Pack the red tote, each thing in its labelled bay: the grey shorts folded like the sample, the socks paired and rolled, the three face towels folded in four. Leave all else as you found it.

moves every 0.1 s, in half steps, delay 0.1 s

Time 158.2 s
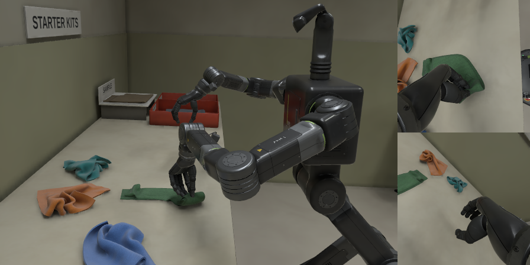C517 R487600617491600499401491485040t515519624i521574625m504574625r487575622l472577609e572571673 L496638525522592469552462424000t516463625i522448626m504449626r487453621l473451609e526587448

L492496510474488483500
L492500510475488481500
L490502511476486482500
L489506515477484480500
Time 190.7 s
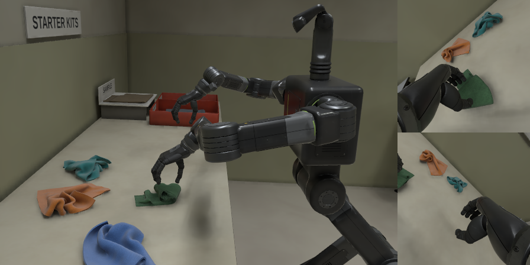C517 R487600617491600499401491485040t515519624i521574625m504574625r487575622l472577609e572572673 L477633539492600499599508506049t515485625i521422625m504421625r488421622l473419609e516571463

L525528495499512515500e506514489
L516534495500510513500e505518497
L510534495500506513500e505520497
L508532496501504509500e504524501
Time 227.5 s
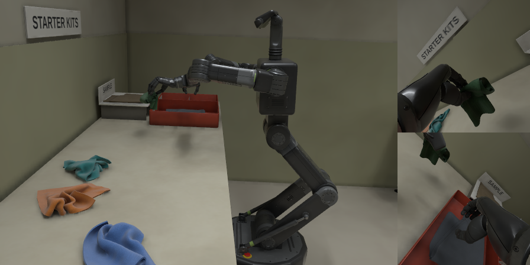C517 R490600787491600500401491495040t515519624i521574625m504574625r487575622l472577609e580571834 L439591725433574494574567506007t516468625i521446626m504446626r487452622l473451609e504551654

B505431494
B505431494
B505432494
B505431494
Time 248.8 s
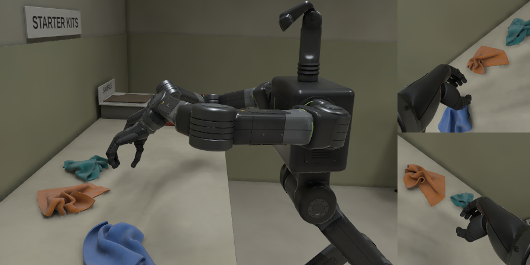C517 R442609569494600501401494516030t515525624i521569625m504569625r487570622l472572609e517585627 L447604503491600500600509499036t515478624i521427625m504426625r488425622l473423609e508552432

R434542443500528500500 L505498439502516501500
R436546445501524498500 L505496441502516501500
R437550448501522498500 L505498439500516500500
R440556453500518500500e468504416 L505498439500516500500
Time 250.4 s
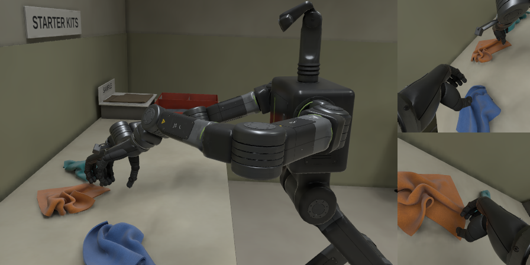C517 R412640545498600501412497547030t515524624i521569625m504569625r487570622l472572609e501589579 L449605473491600503596509472039t515480624i521426625m504426625r488425622l473423609e528555405

hold
R504496506 L501498504
hold
hold
hold
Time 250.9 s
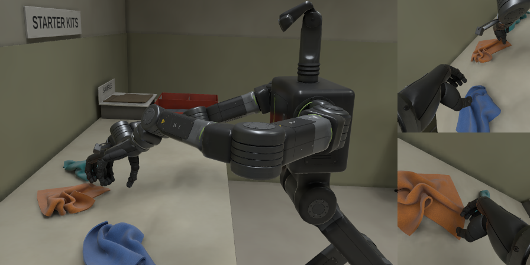C517 R412639546497600501412497547030t515524624i521569625m504569625r487570622l472572609e501589580 L449605473491600503596509472039t515480624i521426625m504426625r488425622l473423609e528555405

hold
R502506501
R502514501
R501522503
R501524503
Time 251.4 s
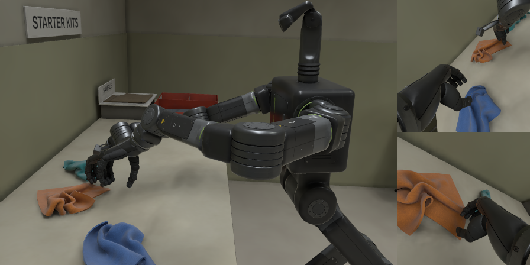C517 R412641546498600501412497547030t515524624i521569625m504569625r487570622l472572609e501590579 L449605473491600503596509472039t515480624i521426625m504426625r488425622l473423609e528555405

R501524503
R502520501
hold
hold
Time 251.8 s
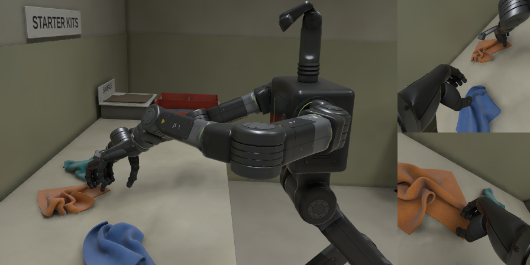C517 R412646546498600501412497547030t515524624i521569625m504569625r487570622l472572609e502591578 L449605473491600503596509472039t515480624i521426625m504426625r488425622l473423609e528555405

hold
R501502504r500499500l500499500
R499502504t500504500i500496500m500496500r500495500l500495500
R496502505
R496502505i500496500m500496500r500495500l500495500
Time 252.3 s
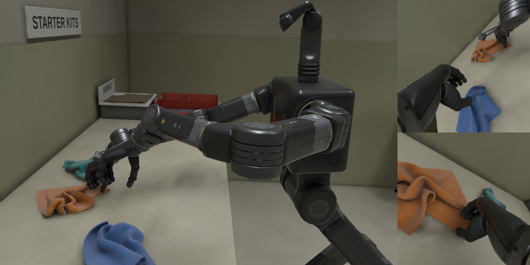C517 R412646546497600501412497547029t515525624i521568625m504568625r487568622l472571609e502591578 L449605473491600503596509472039t515480624i521426625m504426625r488425622l473423609e528555405

R496502507t500504500i500496500m500496500r500495500l500495500
R496500507i500496500m500496500r500495500l500495500
R496500507t500504500i500496500m500496500r500495500l500496500
R496502507500502500500t500504500i500496500m500496500r500495500l500496500
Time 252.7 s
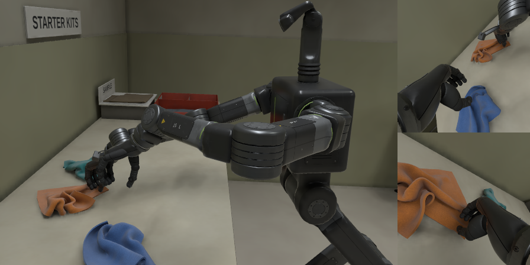C517 R411646546498600501412497547020t515528624i521563625m504563625r487562622l472565609e501590576 L449605473491600503596509472039t515480624i521426625m504426625r488425622l473423609e528555405

Rt500504500i500496500m500496500r500495500l500496500
R498502506t500504500i500496500m500496500r500495500l500496500
R498500506t500504500i500496500m500496500r500494500l500496500
R498500506t500504500i500495500m500496500r500494500l501496500
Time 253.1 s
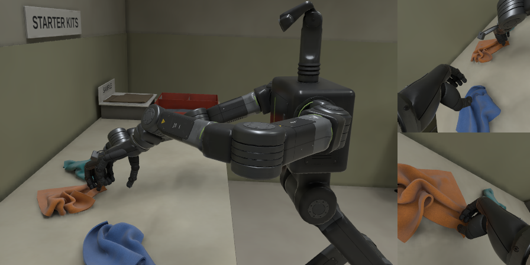C517 R409646547498600501412497548010t515533624i521558625m504557625r487555622l472559609e501590575 L449605473491600503596509472039t515480624i521426625m504426625r488425622l473423609e528555405

Rt500505500i500495500m500496501r500494500l501495500
R501502503t501506500i500494500m500496501r500495500l500495500
Rt501507499i500494499m500495500l500496500
Rt501503499i500493498m500494499l500496500
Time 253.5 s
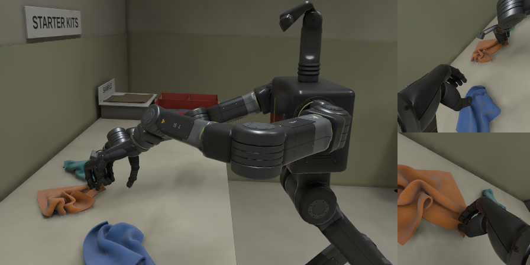C517 R409646547498600501412497548005t514535625i521554626m504554626r487549622l473554609e501589575 L449605473491600503596509472039t515480624i521426625m504426625r488425622l473423609e528555405

Rt501510497m500497498
Rt502523492i499488496m500495497
Rt504534485i498483492m501492495
R503500503t505537482i498480491m501491495
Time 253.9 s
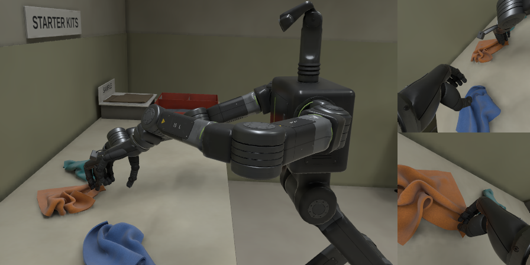C517 R409646547498600501412497548000t515536625i521551626m504551625r487547622l472549609e501589575 L449605473491600503596509472039t515480624i521426625m504426625r488425622l473423609e528555405

R504494506
R508484507500498500500
R510474508m501490495
R514464509
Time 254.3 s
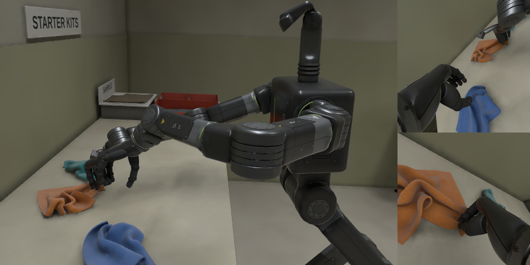C517 R409645548498600501412497548000t515538625i521550626m504551625r487547622l472549609e501590576 L449605473491600503596509472039t515480624i521426625m504426625r488425622l473423609e528555405

R520456511500498500500
R527454515
R534454517500496500500e504496558
R541456522498496499500
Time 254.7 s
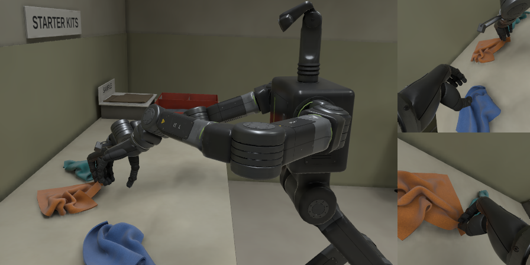C517 R412638549497600502411497546000t515538625i520550626m504552626r487547622l472549609e501590584 L449605473491600503596509472039t515480624i521426625m504426625r488425622l473423609e528555405

R548460526500494500500
R552464527501494498500
R554470528501494498500
R555472526
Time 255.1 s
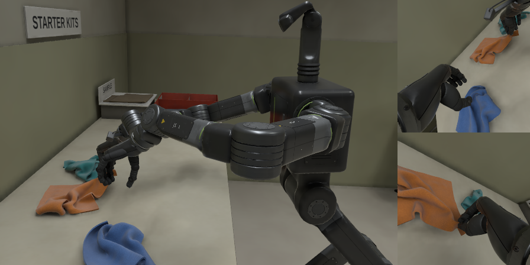C517 R421630554497600502410497543000t515538625i520550626m504552626r487547622l472549609e503590596 L449605473491600503596509472039t515480624i521426625m504426625r488425622l473423609e528555405

R556474527498496499500
R555474526500494500500
R556474527500494500500
R557476525501492498500
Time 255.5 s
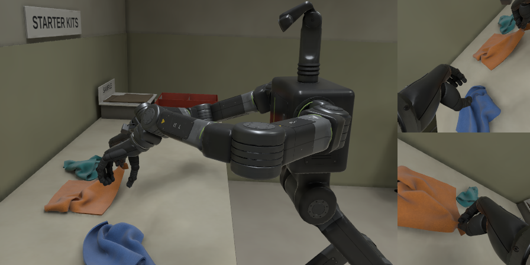C517 R431626559497600501409497540000t515538625i520550626m504552626r487547622l472549609e507592607 L449605473491600503596509472039t515480624i521426625m504426625r488425622l473423609e528555405

R558474523499492497500
R558478521501492498500e524494548
R558478521500492500500
R556480520500492500500
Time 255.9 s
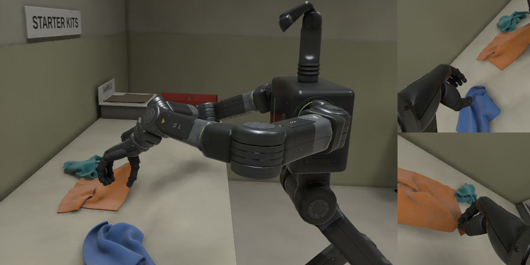C517 R441621563497600501407497536000t515538625i520550626m504551626r487547622l472549609e512592616 L449605473491600503596509472039t515480624i521426625m504426625r488425622l473423609e528555405

R553482519498492499500
R546484515501492498500
R540488513501494498500
R533490509501494498500
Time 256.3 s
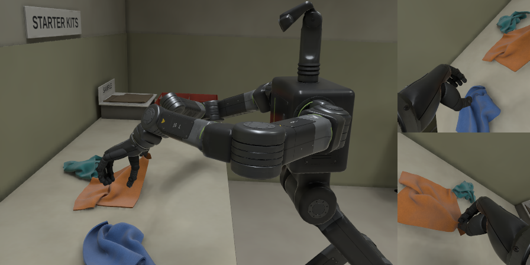C517 R451618567497600501405497531000t515538625i520550626m504551626r487547622l472549609e517591624 L449605473491600503596509472039t515480624i521426625m504426625r488425622l473423609e528555405

R527492507
R517494506500498500500
hold
hold
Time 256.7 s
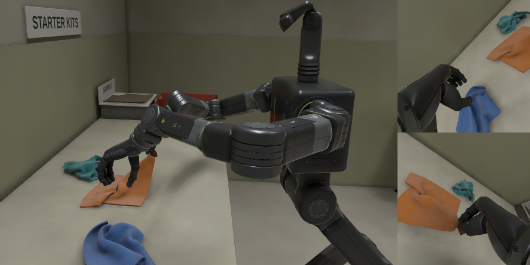C517 R456617568497600501404497528000t515538625i520550626m504551625r487547622l472549609e519591627 L449605473491600503596509472039t515480624i521426625m504426625r488425622l473423609e528555405

hold
hold
hold
R503496499
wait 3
R501500503500498500500 L503502509t500498500i500503500m500502500r500504500l500503500
R502504507500496500500 L502506520500498500500t500497500i500502500m501500500r500506500l500505500
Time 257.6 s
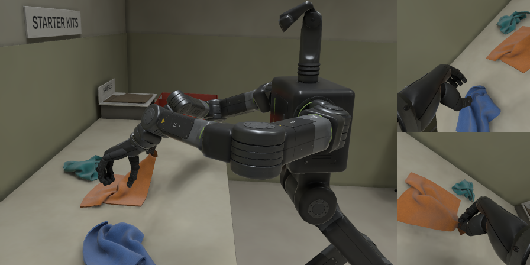C517 R456617568498600501404497528000t515538625i520550626m504551625r487547622l472549609e519591627 L449605473491600503596509472039t515480624i521426625m504426625r488425622l473423609e528555405

R502508513500494500500 L503514535t501487498i500507499m500503500
R503512518500492500500 L502520547499496497500t500497500i500503500m500503500
R502514520500490500500 L502528558499494497500t500492499i500506499
R503518522500490500500 L501534568499492497500t499504501i500499500e458510545
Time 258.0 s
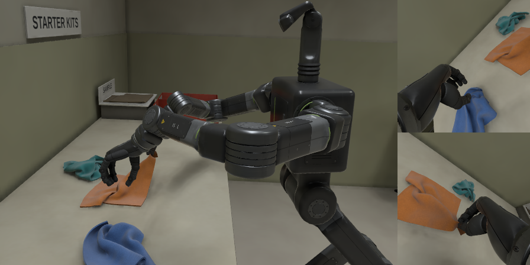C517 R456618570498600501403497526000t515538625i520550626m504551625r487547622l472549609e521591629 L449606478492600503596509473028t516473623i521431625m504428625r488430622l473427609e525556408

R503522524500488500500 L502538572501492498500e455512553
R502524526499488502500 L502540577501494498500e457516555
R503522524499488502500 L501540574500494500500e457520562
R503522524500488500500 L502540572498492499500
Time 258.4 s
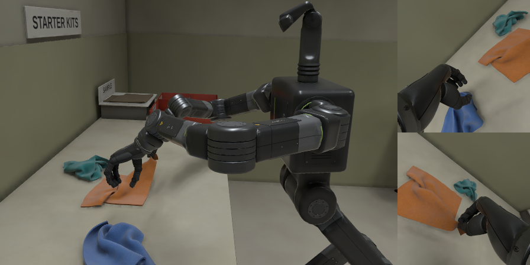C517 R456623574498600501402497518000t515538625i520550626m504551625r487547622l472549609e526591634 L449614492494600502597507478030t515475624i521431625m504430625r488431622l473428609e516558418

R501524521500488500500 L502542572498492499500
R501526521500490500500 L500544570499492497500
R502526520500492500500 L500546571501494498500
R501524517500492500500 L499544569501494498500
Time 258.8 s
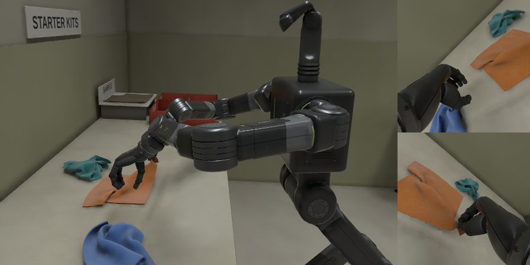C517 R456628579497600501401497510000t515538625i520550626m504551625r487547622l472549609e531591638 L448623506495600501598505483030t515476624i521431625m504430625r488431622l473428609e509563430

R499526516500492500500 L499544569501494498500e477526570
R499526516499494502500 L500544565501494498500e479524571
R499524515499494502500 L498540556
R501520511500494500500 L500536546500496500500
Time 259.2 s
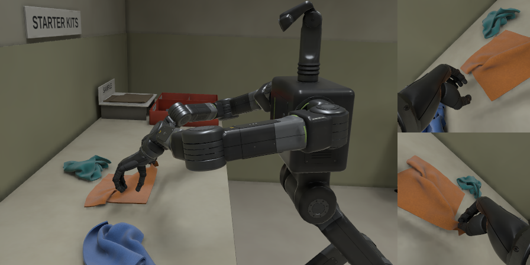C517 R456633582497600500400497505000t515538625i520550626m504551625r487547622l472549609e534591640 L448632519497600501599503487030t515476624i521431625m504430625r488431622l473428609e504568443

R499512508 L499524535
R499508504500498500500 L500518525500498500500
hold
L501502503
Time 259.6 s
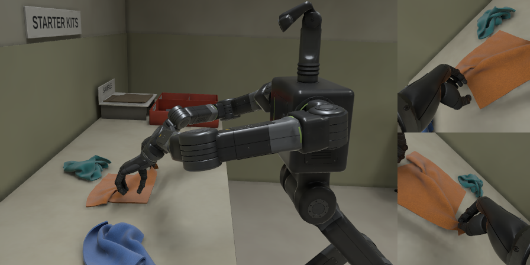C517 R455637584498600500400498503000t515538625i520550626m504551625r487547622l472549609e536591641 L447638527497600501599503489030t515476624i521431625m504430625r488431622l473428609e503572452

L503496499500500500500
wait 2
R503498499
hold
L501498496
hold
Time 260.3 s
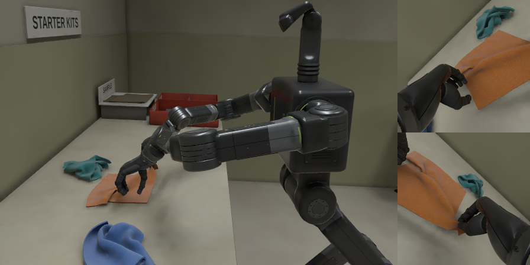C517 R455637585497600500400497503000t515538625i520550626m504551625r487547622l472549609e536592641 L447638528497600500599503489030t515476624i521431625m504430625r488431622l473428609e503573452

hold
hold
R501496498500496500500 L508502502
R501496498500494500500 L512506508
R503498499500492500500 L516514516500502500500
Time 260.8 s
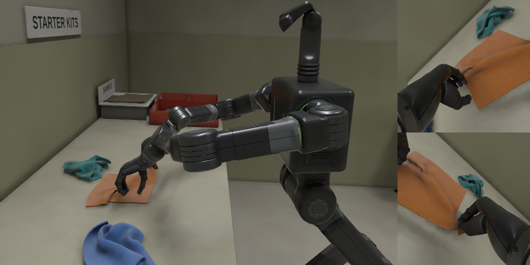C517 R455637584497600500400497501000t515538625i520550626m504551625r487547622l472549609e536592641 L447639528497600500599503489030t515476624i521431625m504430625r488431622l473428609e503573452

R503498499500492500500e503490505 L517518518
R503498499500490500500 L518524516500502500500
R501496498500490500500 L517526512
R503498499500492500500 L512526508
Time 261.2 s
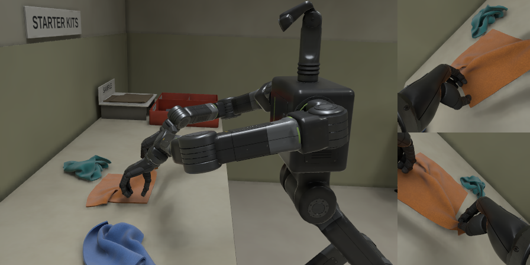C517 R455637584497600500400497496000t515538625i520550626m504551625r487547622l472549609e536590642 L450643531497600500599503488030t515476624i521431625m504430625r488431622l473428609e503575455

R503498499500494500500 L509520505
L506510502
Lt500499500i500499500r500501500l499502500
L503500499t501495499i500502500m500501500r500504500l499505500
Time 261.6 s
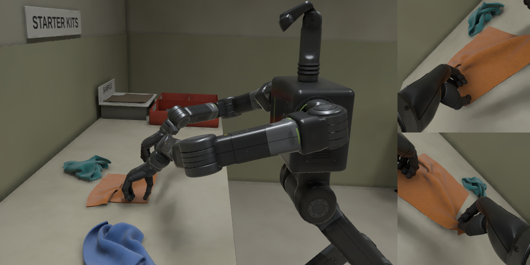C517 R455637584498600499400498492000t515538625i520550626m504551625r487547622l472549609e537589643 L452646532497600500599503488030t514475624i521431625m504430625r488431622l473428609e503578456

Lt501490498i500504499m500502499
Lt501489498i500505499m500503500
Lt501491498i500505499m500503500r500502500l500502500
L499500497t502485495i500509498m500505499
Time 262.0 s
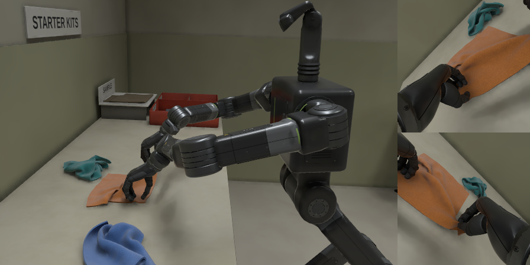C517 R455637585498600499400498492000t515538625i520550626m504551625r487547622l472549609e537590643 L452646532497600500599503488017t515466622i521435624m504432624r488434622l472432609e503578456

Lt503477490i499514496m500508498r500503500l500503500
L496500499t502480491i499513496m500507498
L496498501t501486494i500511497m500506499r500504500l500504500
L494498500i500511497m500505499
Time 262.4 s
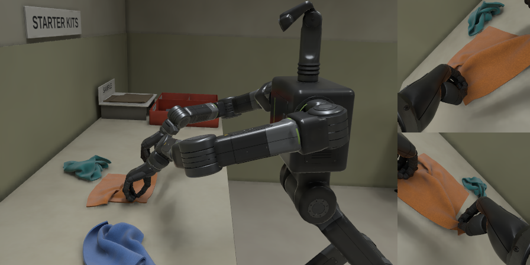C517 R455637584498600499400498492000t515538625i520550626m504551625r487547622l472549609e537590643 L451646532497600500599503488000t517451617i520442623m504439623r488438622l472435609e503578456

L496498499t501490496i500510497m500505499r500504500l500504500
L496498499t502489495i499512496m500504499r500504500l500504500
L496498499t499515508i500497502m500498503r500504500
L496498499t499512508i500500502m500499503r500506500l500505500
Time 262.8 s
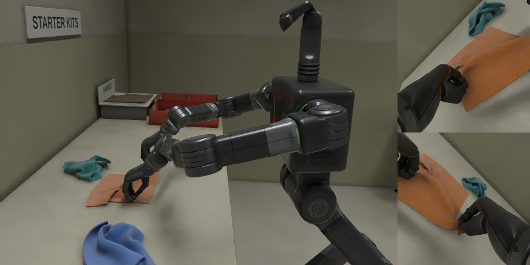C517 R455637584498600499400498492000t515538625i520550626m504551625r487547622l472549609e537590643 L450646533497600500599503488000t516448617i521443624m504444622r488443622l472440609e503578457

Lt500510506i500502501m500501502r500506500l500505500
Lt500500502i500503501m500503501r500506499l500505500
Lt500497501i500504501m500504501r500506499l500505500
L503498499i500505500m500504500l500505500
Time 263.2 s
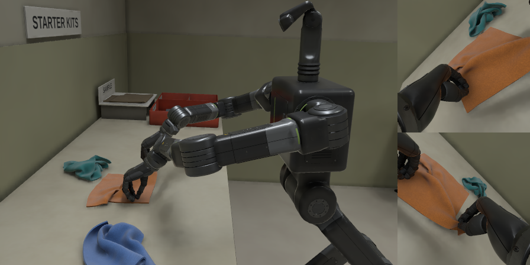C517 R455637584498600499400498492000t515538625i520550626m504551625r487547622l472549609e537590643 L449646533497600500599503488000t515457624i521445626m504445625r488450622l472446609e503578457

Lt500496500i500507499m500505500
Li500507498m500506500
Lm500506500
Lt502482494i499510497m500503498l500501500
